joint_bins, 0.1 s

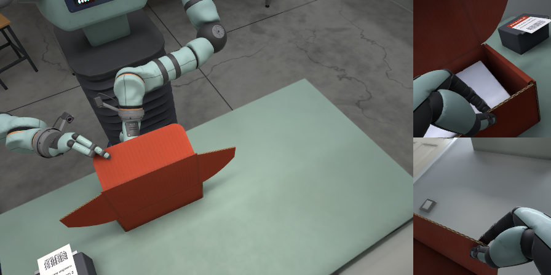R joints 21 51 -28 108 69 6 -6, 531 -169 288, 64 64 -43, 47 12 88, 0, tips 13 40 103, 13 50 106, 5 38 53. L joints 53 13 -69 92 39 -80 113, 427 -130 106, -4 -38 -93, -100 9 0, 0, tips 13 -35 104, 14 -44 105, 5 -38 53. Torso joints 329. Base. Camera 916 -137 800, -51 28 -82, 50 86 -2

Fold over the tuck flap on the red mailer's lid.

137 129 109 111 89 168 132 0 128 128 128 128 128 128 128 128 128 128 128 128 128 128 128 128 1 128 128 128 128 128 128 128 128 128 128 128 128 128
